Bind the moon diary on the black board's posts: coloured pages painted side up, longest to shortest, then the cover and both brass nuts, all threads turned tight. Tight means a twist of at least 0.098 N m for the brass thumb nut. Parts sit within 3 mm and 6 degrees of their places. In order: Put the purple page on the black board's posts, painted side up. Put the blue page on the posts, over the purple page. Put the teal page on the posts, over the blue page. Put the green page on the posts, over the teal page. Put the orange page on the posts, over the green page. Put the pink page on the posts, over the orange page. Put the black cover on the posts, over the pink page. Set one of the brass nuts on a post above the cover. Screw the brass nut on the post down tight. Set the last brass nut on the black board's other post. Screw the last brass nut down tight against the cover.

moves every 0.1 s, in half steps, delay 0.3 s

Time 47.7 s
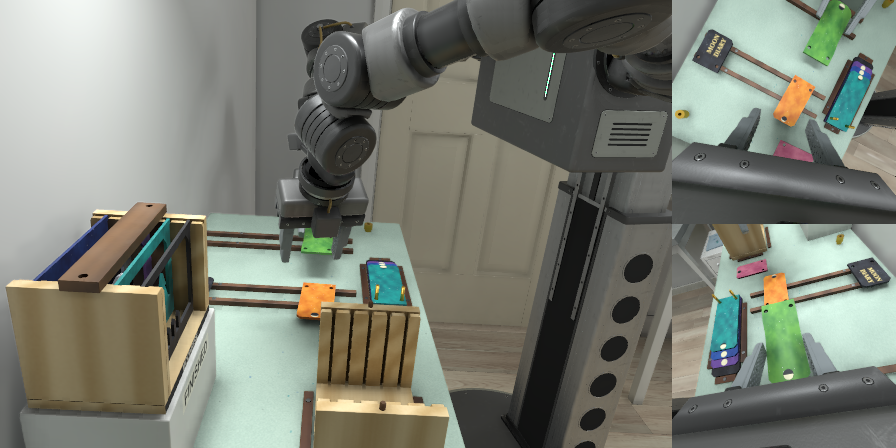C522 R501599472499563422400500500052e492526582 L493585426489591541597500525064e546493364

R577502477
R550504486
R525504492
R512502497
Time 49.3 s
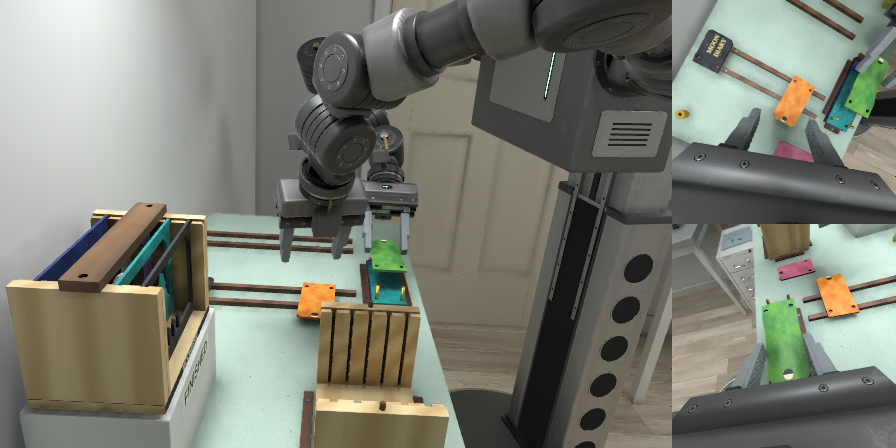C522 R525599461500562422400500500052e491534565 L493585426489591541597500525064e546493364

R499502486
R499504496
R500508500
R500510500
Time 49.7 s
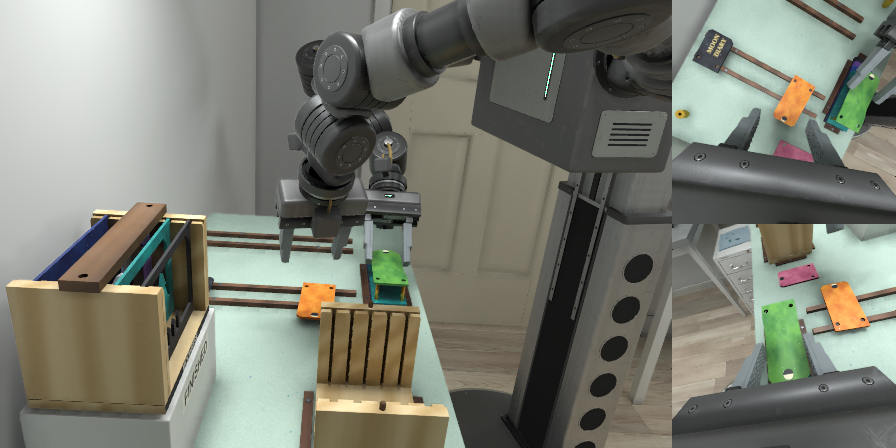C522 R525601453499563423400499501052e491535558 L493585425489591541597500525064e546493364

R500510500
R502510500
R502512500
R500516500
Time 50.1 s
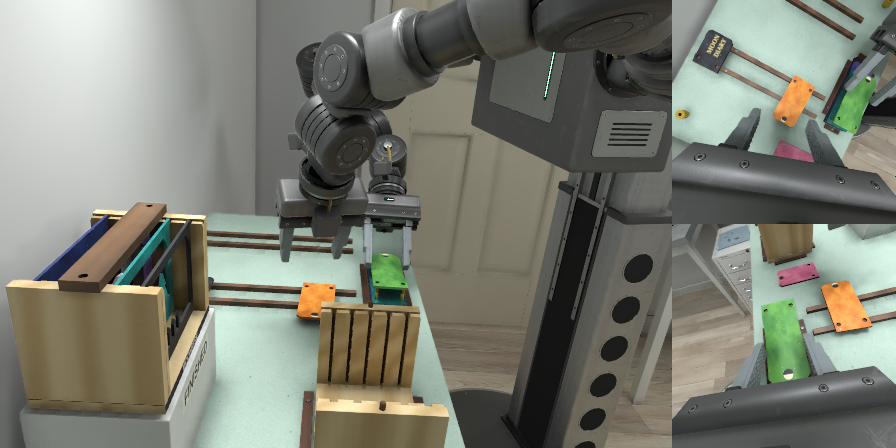C522 R525602453499563423400499501052e491536558 L493585426489591541597500525064e546493364

R500518500
R500512500
hold
R500500502
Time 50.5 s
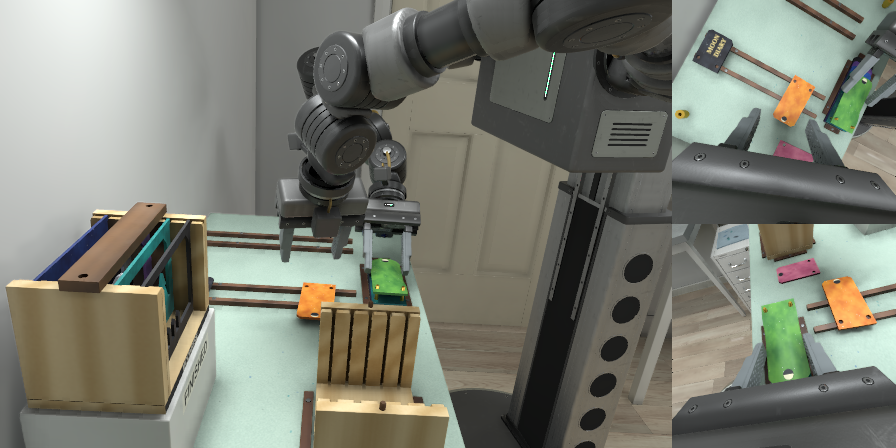C522 R525605453499563423400499501052e492539558 L493585426489591541597500525064e546493364

hold
hold
R500500500
R500500500500500500511
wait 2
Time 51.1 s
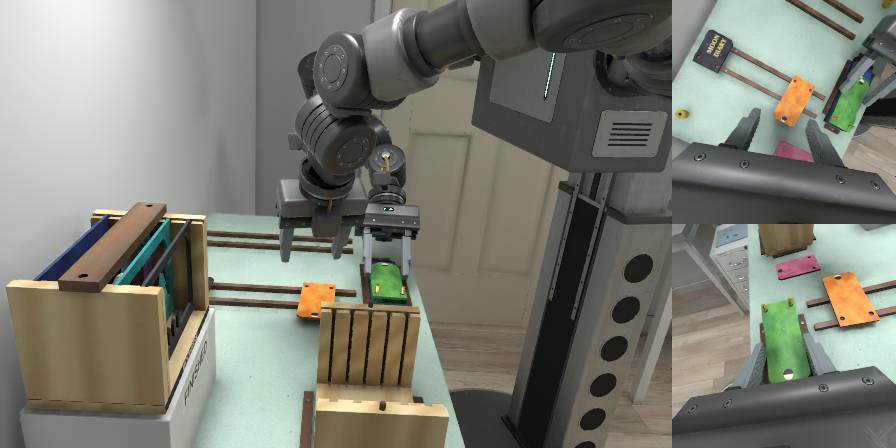C522 R525606453499563423400499501052e492540559 L493585426489591541597500525064e546493364

hold
R498486500 L500500500500500500503
R496462501e489464498
R474450511e484442512 L501510506500506500500
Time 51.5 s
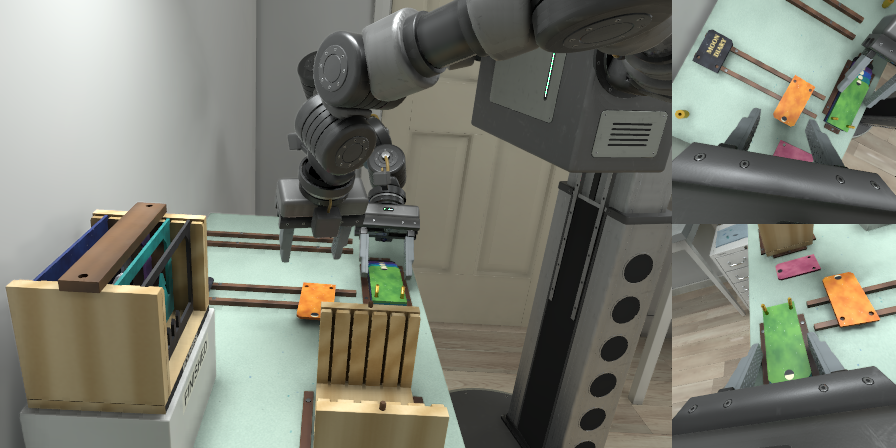C522 R525606453499563423400499501063e492540559 L493585426489591541597500525064e546493364

R435452528e486436543 L505528513500514500500
R399464541e489438566 L510550524500524500500
R382478549e497450571 L513570536500534500500
R378488550e502462565 L511570536500534500500
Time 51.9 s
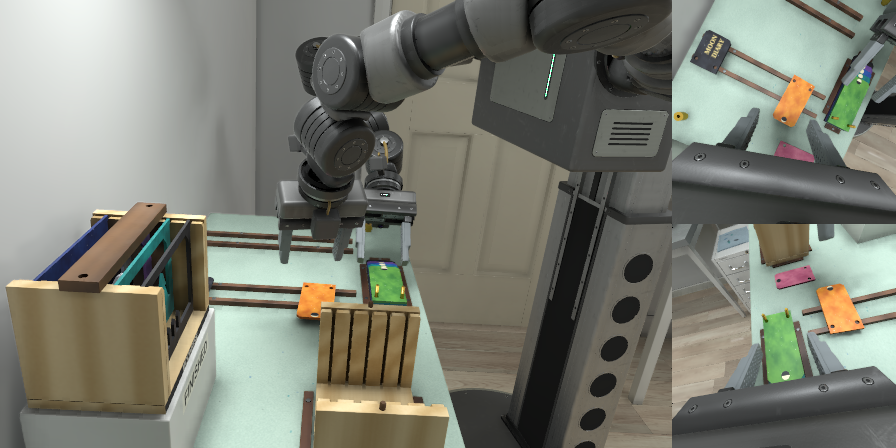C522 R518598456498563423400499501063e490530562 L493588427491590542598500521067e544494365

R378490550e505468554 L511556526500526500500e472542529
R378488550 L506532515500516500500e485532514
R380490550502500500500 L503512505500508500500
R382494549
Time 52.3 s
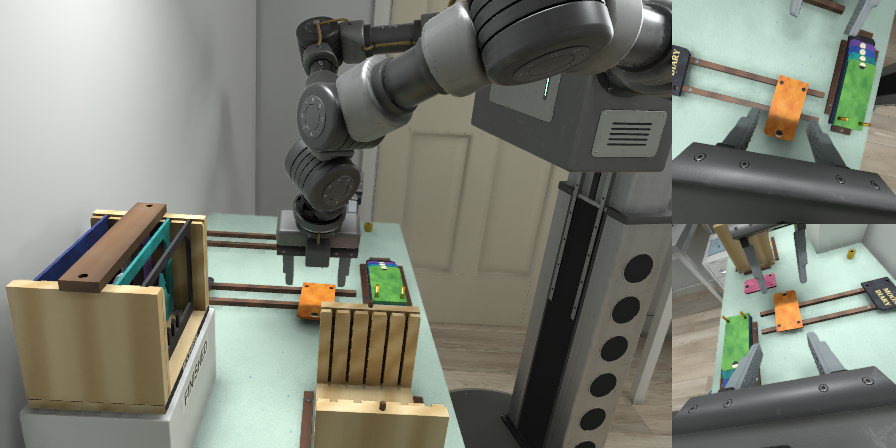C522 R493594466499563422400499501063e490521576 L496601434501590543600500498067e537503372

R384494547 L500498500
R403494540
R427494530
R457496517
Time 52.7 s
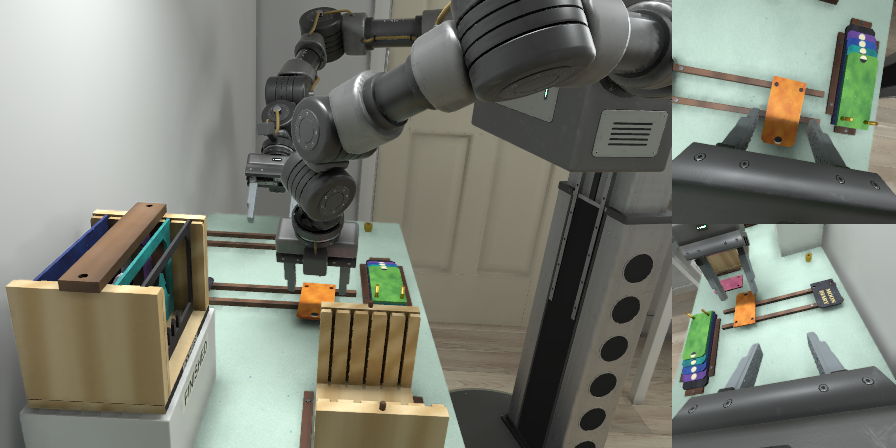C522 R468593476499564423400500501063e490517581 L496603434503590542600500495067e536505372

R483498506
R498500500
hold
hold
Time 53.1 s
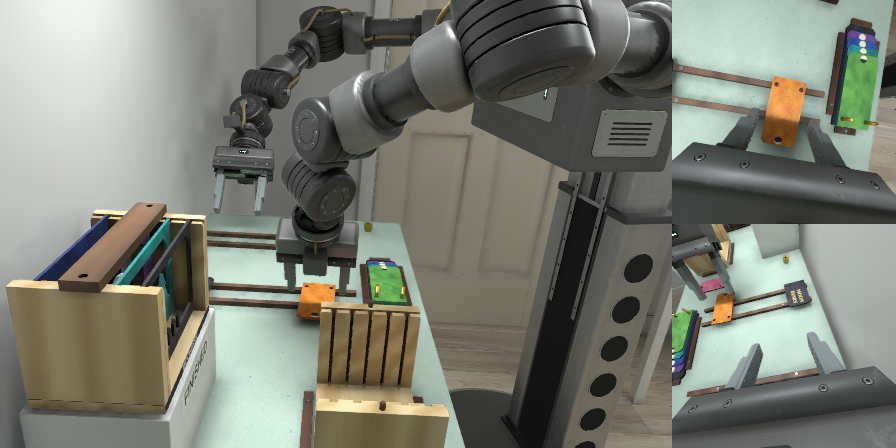C522 R457592481499564423400500501063e490517581 L496603434503590542600500495067e536505372

L500516500
L500530500500500500492
L500532500
L500526500
L500514500
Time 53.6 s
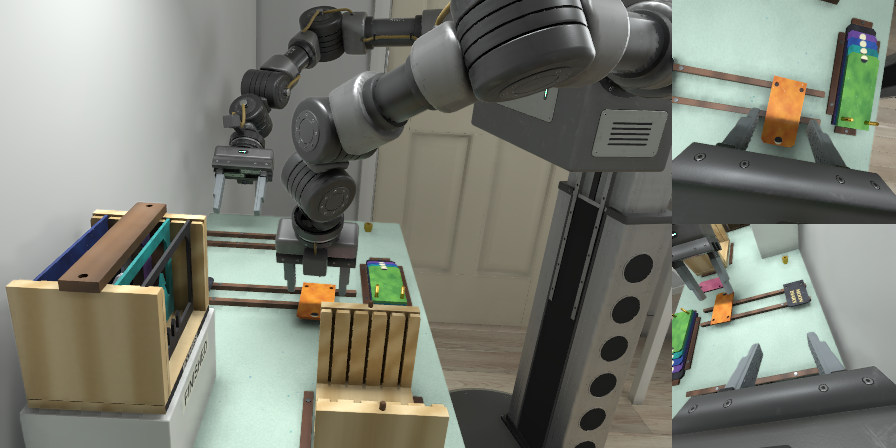C522 R457592481499564423400500501063e490517581 L496605434503591542600500495067e536507373

hold
L502500500
L502500500500500500493
hold
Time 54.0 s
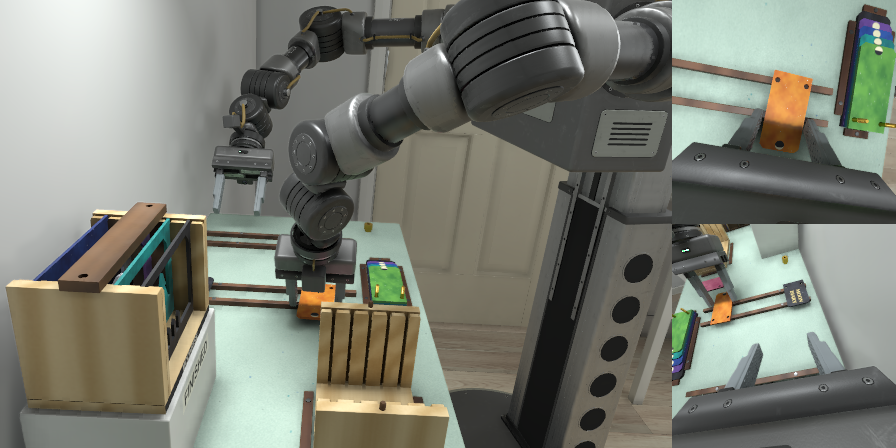C522 R457592480499564423400500501063e490517581 L496610434503590543600500495059e535509373

hold
hold
hold
hold
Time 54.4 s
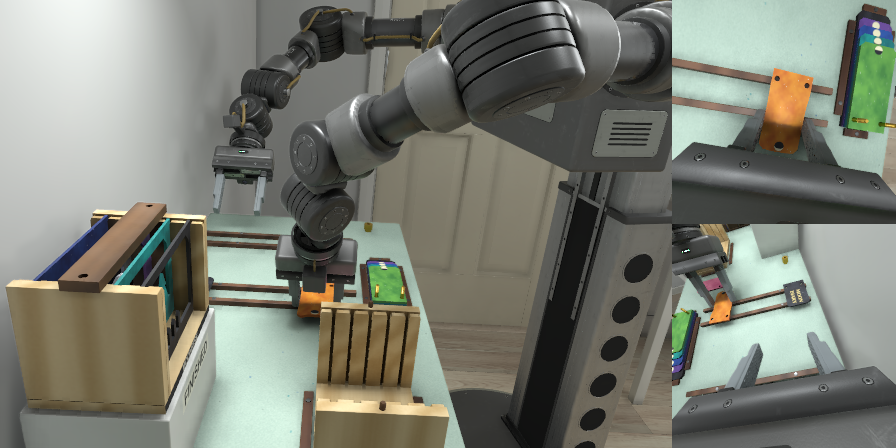C522 R457592480499564423400500501063e490517581 L496610434503590543600500495052e535509373

L500474500500496500500
L503452503500490500500
L511446510500466500500
L520456516500440500500
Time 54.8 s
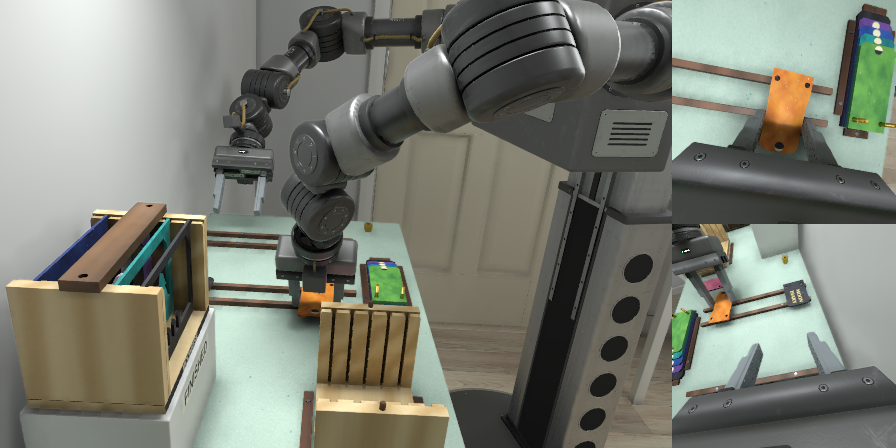C522 R457592480499564423400500501063e490517581 L496609434503590543600499495052e536508373

L523472519500428500500
L524488521500426500500e515500484
L524496523500426500500
L522498523500426500500
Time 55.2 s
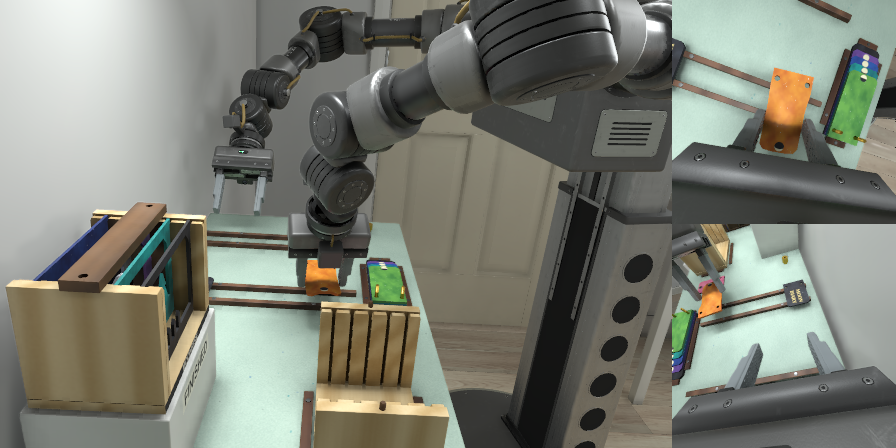C522 R457592481499564423400500501063e490517581 L499599436489591541597500526052e542505366

L522500521500426500500
L523500519500424500500
L523500519500426500500e436482584
L524500521500426500500e425468615
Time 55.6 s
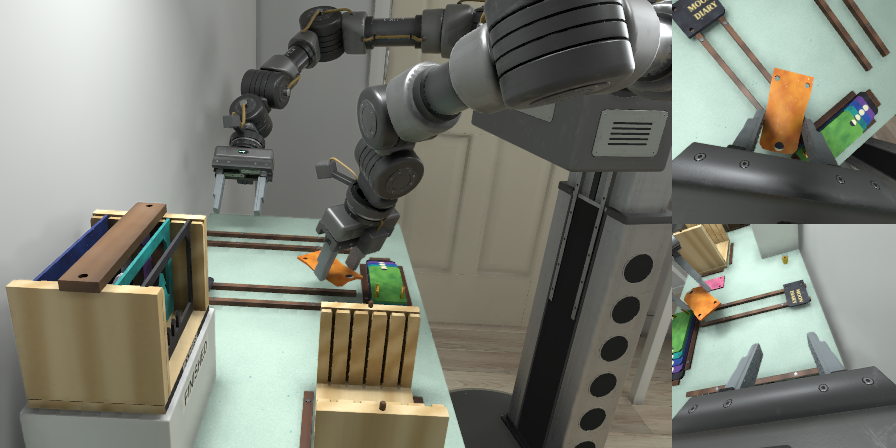C522 R457592481499564423400500501063e490517581 L504598441469591529569500572052e539506369

L522500521500428500500e423462642
L519500520500430500500
L521500518498428500500
L523498517498424499500
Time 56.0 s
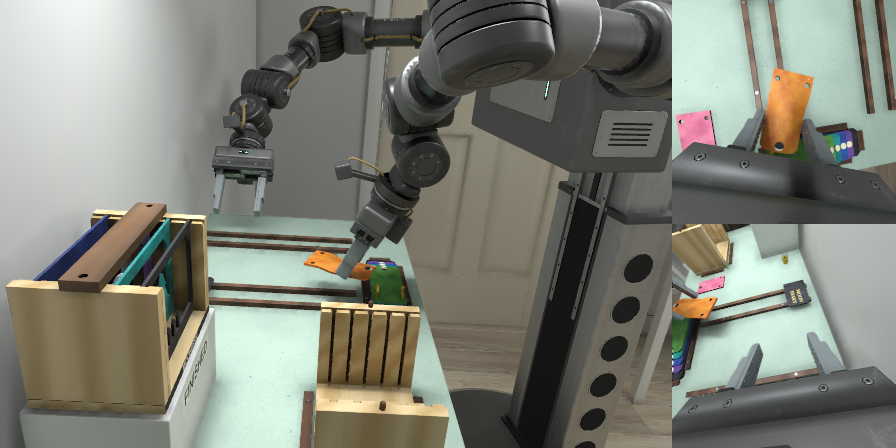C522 R457592480499564423400500501063e490517581 L509598445459590510522499597052e525500390

L523498519498424499500e479470651
L523500519498422499500e493466642
L523500519498422500500e501474615
L525500519500424500500e505492579
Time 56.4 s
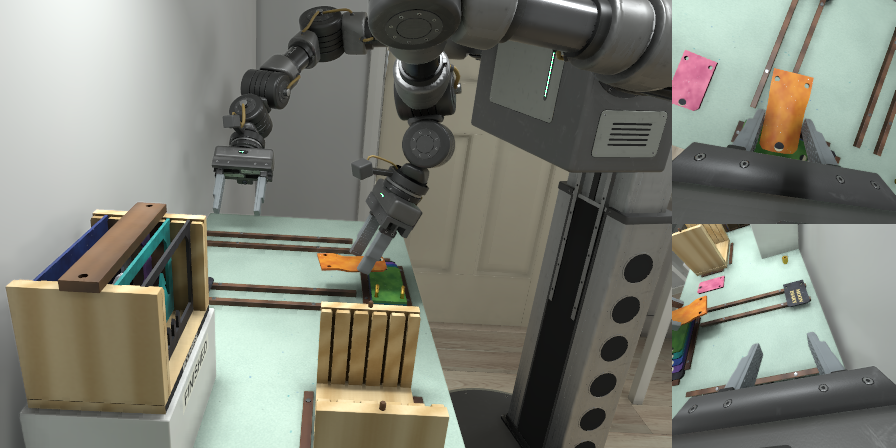C522 R457592480499564423400500501063e490517581 L513598450459591488471499596052e517494423

L525500519500424500500
L523498519500424500500
L524502521500426500500
L524504521500428500500
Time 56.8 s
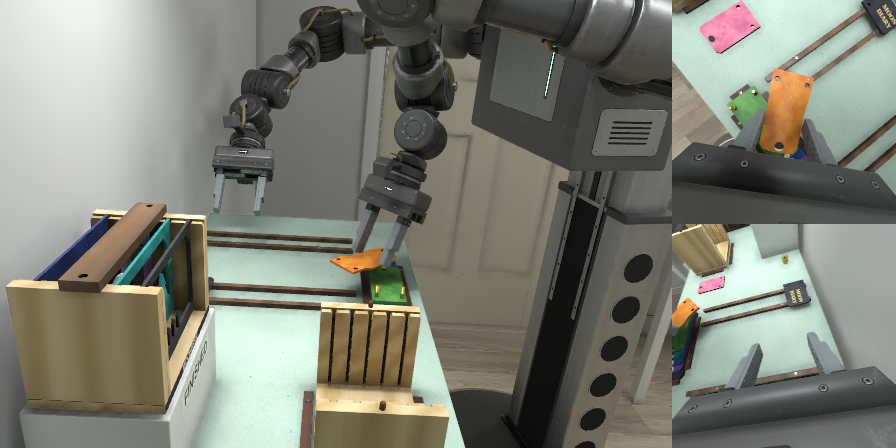C522 R457592481499564423400500501063e490517581 L518598454472591468424500565052e517492441

L521506518500438500500
L515510511500456500500
L507510504500476500500
L503506503500490500500
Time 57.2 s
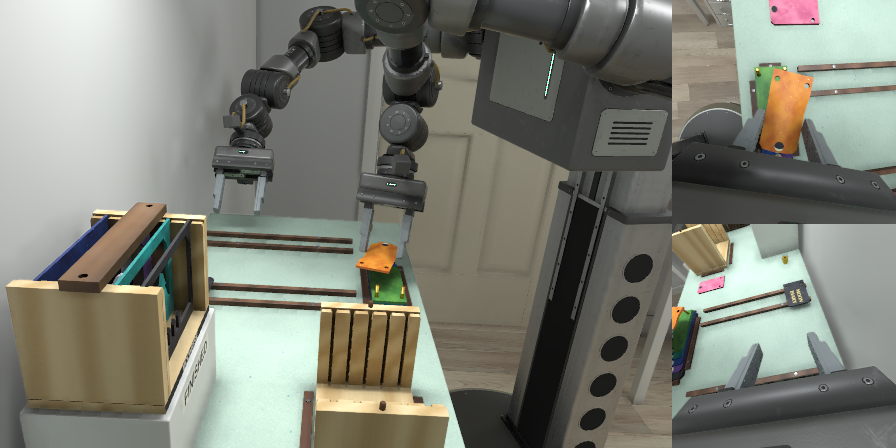C522 R457592481499564423400499501063e490517581 L523598458492590458401500517052e517495445

hold
L500500500502500500500
hold
L500500500500500500500
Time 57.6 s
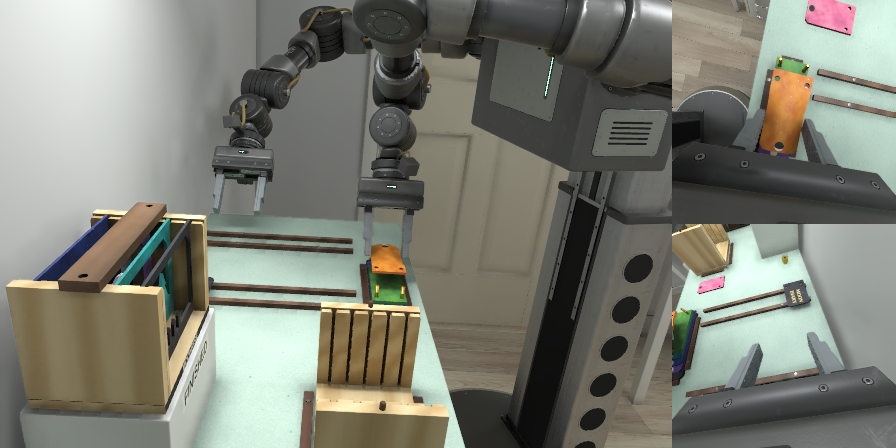C522 R457592480499564423400500501063e490517581 L525600459499590457400500501052e516497445

hold
hold
hold
hold
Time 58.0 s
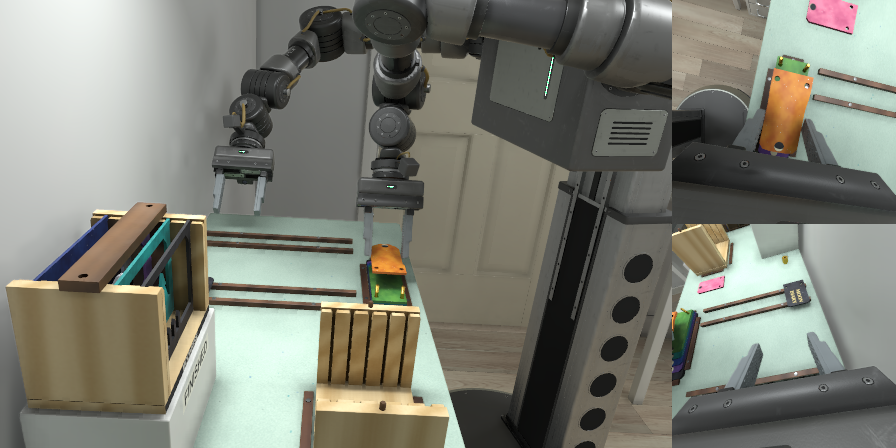C522 R457592480499564423400500501063e490517581 L525600459500591458400500501052e516497445

L501502485
L501504471
L501506463e497496472
L501504463
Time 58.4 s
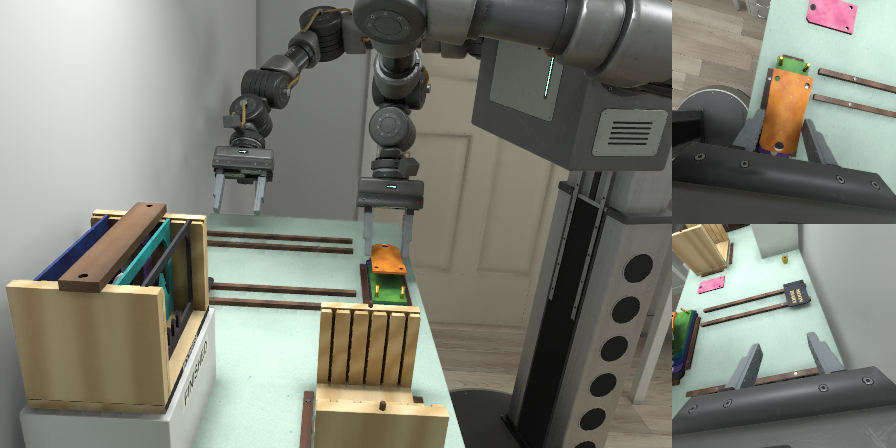C522 R457592481499564423400500501063e490517581 L525600459500591457400500501052e516497444

L500502473
L501502487
L501506496
L500508500
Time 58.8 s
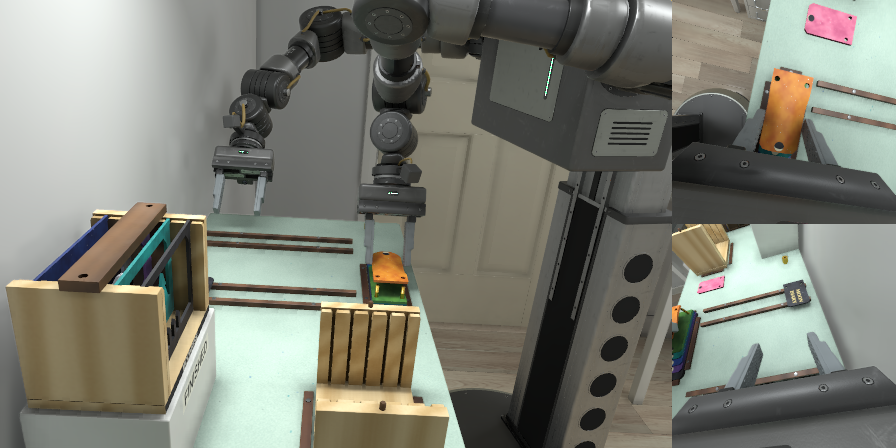C522 R457592480499564423400500501063e490517581 L525601452499591457400500501052e516497438

L500510500
L500510500
L500510500
L500512500
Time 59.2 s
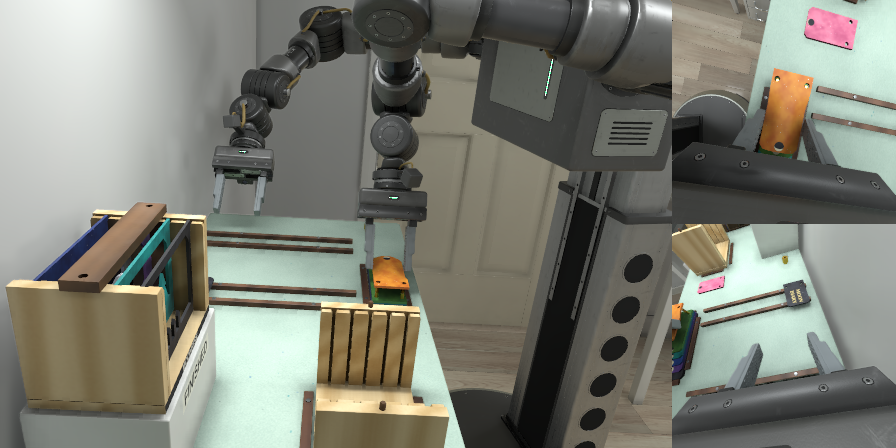C522 R457592481499564423400500501063e490517581 L525602451500591458400500501052e516498438

L500512500
L500510500
L500506500
hold
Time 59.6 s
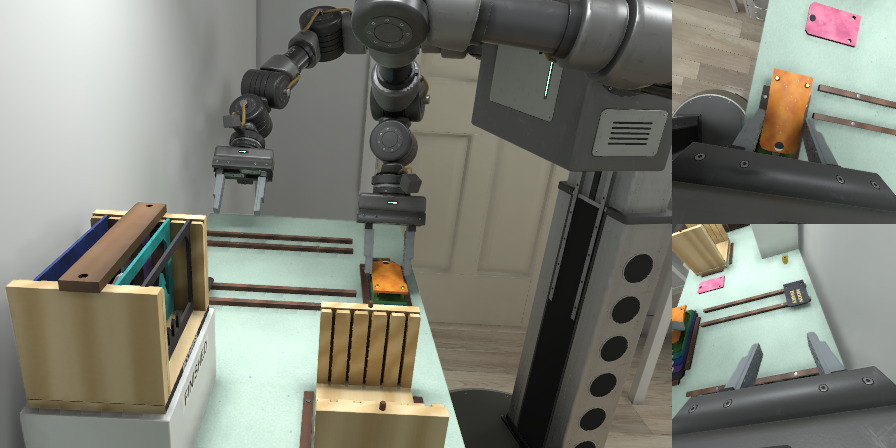C522 R457592481499564423400499501063e490517581 L525605451500590457400500501052e515501438

hold
hold
L500500500500500500511
hold
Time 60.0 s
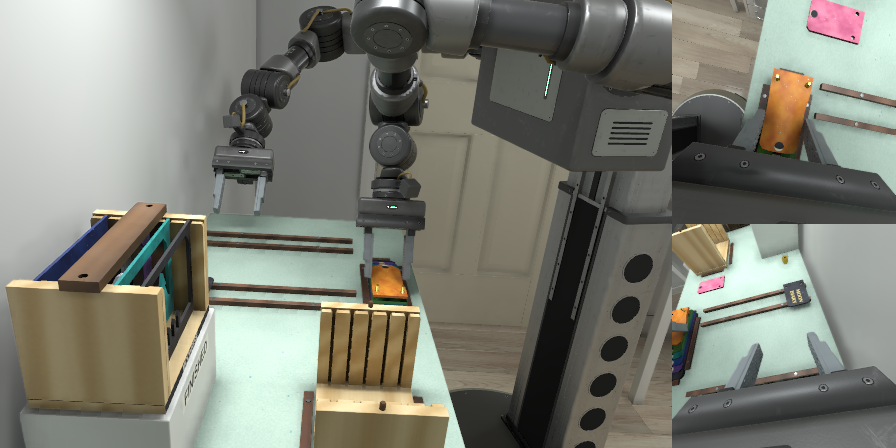C522 R457592481499564423400499501063e490517581 L525606451500591457400500501052e515501438

hold
hold
L501486496500502500500
L498464492500508500500
L494454475500526500500
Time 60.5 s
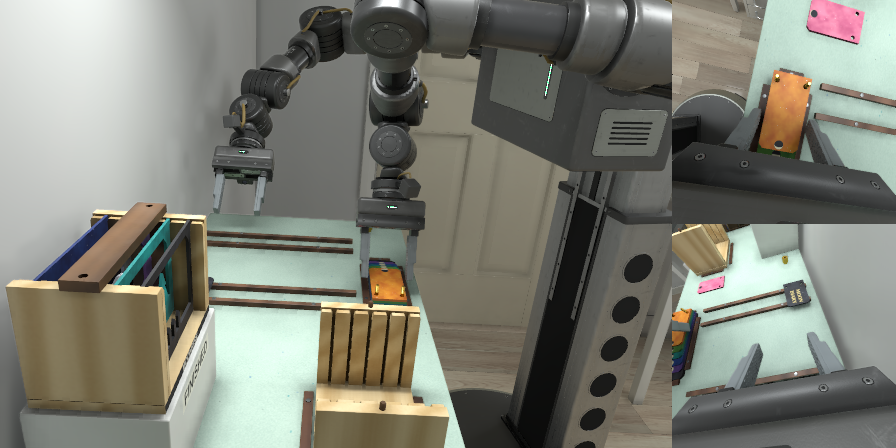C522 R457592480499564423400500501063e490517581 L525606451500591457400500501063e515501438

L488464449500552500500
L483480432500570500512
L480494427500576500500e507482435
L480502427500576500500e508490422
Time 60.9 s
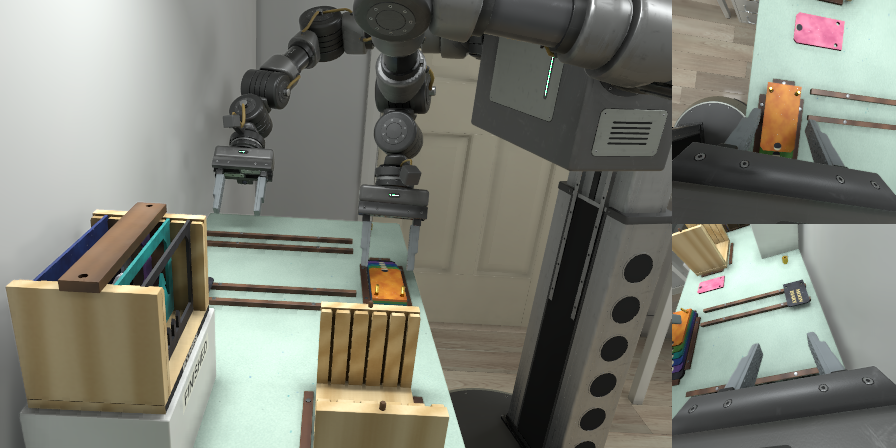C522 R457592481499564423400500501063e490517581 L523599445491591458402500521063e516494433

L480504427500576500500e514502389
L483504430500574500500e525512366
L484508436500568500500
L483506440500566500500
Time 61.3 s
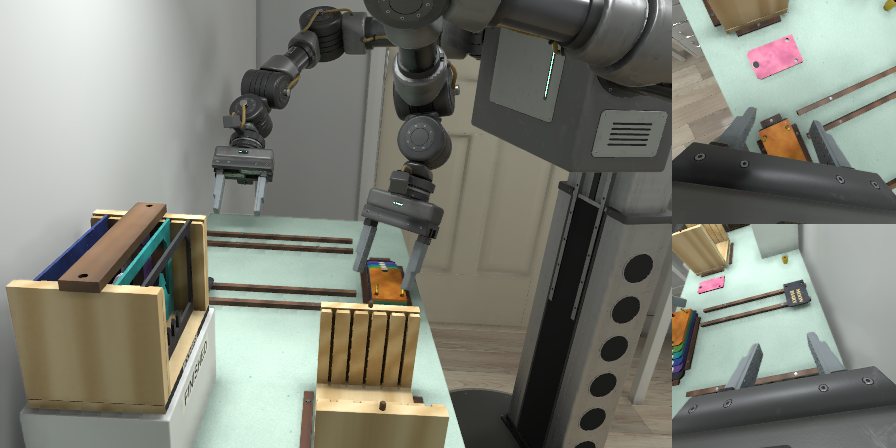C522 R457592481499564423400499501063e490517581 L519598430470591470428500570075e518491415

L485510446500560500500e594554310
L488512449500556500500e621578312
L488518451500552500500e634580340
L490526459500542500500
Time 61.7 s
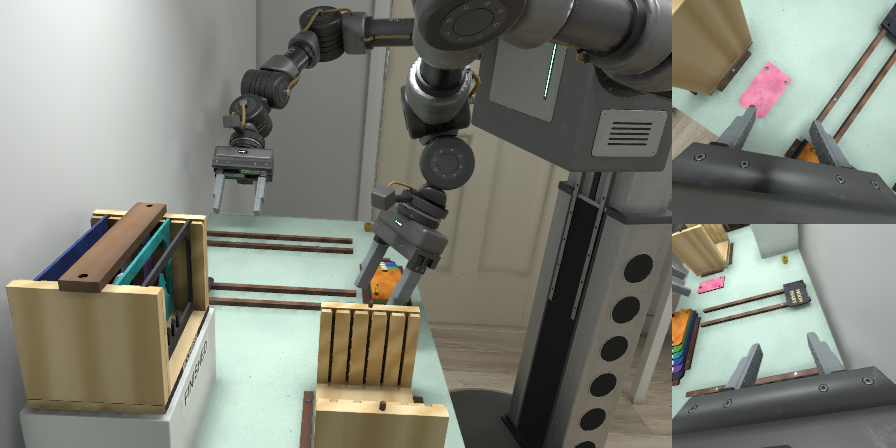C522 R457592480499564423400499501063e490517581 L516600418460591487468500595075e532498380

L491528473500528502500
L496516491500514502500
L498504500
hold
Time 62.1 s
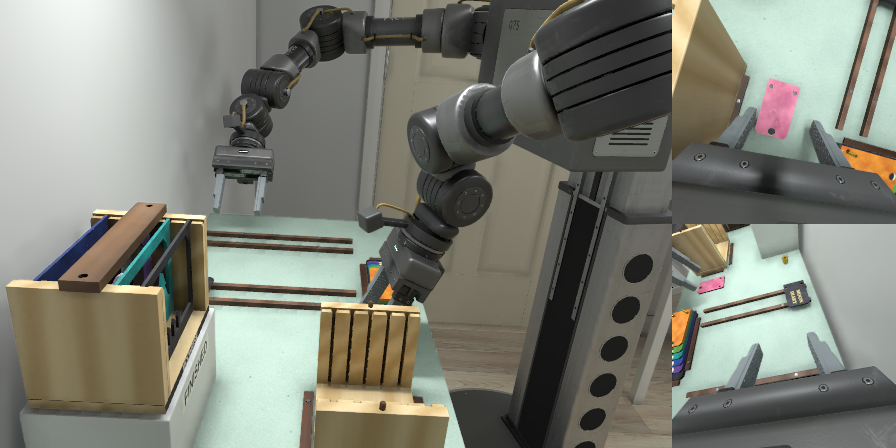C522 R457592480499564423400499501063e490517581 L514605409458591499497500600075e554511355

hold
hold
hold
hold
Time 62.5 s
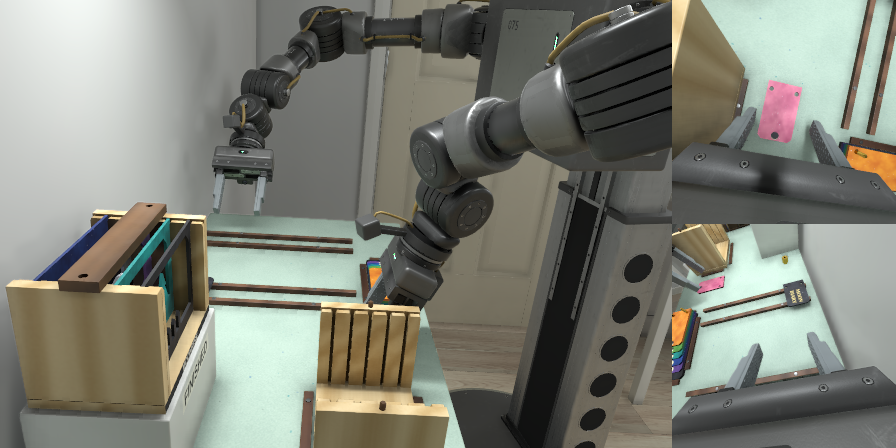C522 R457592481499564423400500501063e490517581 L514605409457591500499500600075e556512354

L500514500
L500528500
L500532498
L500526498
L500514500
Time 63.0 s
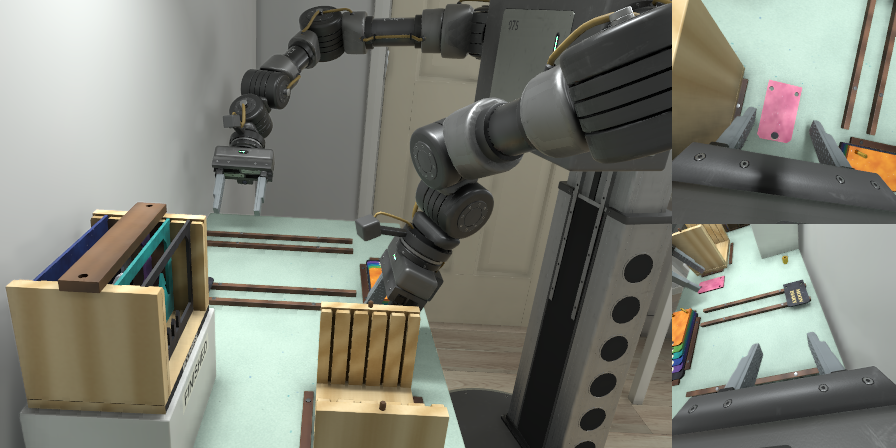C522 R457592481499564423400499501063e490517581 L514607409458591500499500600075e556514354

L500504502
hold
L500500500500500500476
hold
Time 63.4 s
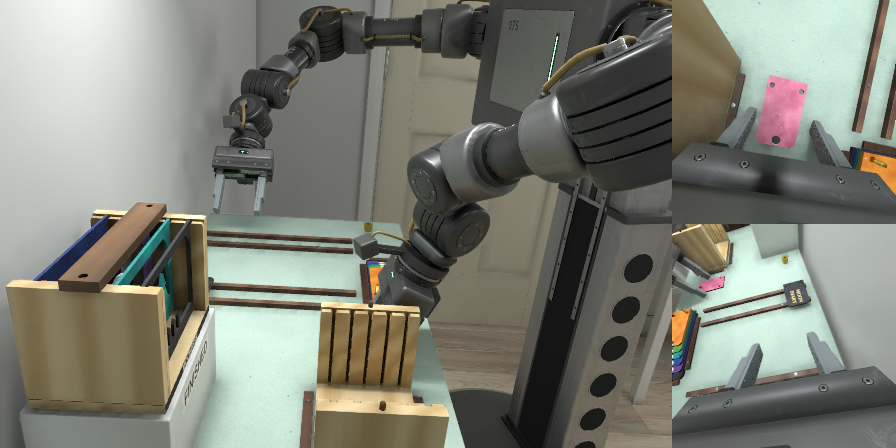C522 R457592480499564423400499501063e490517581 L513612408458591500499500600075e556517354

hold
hold
hold
hold
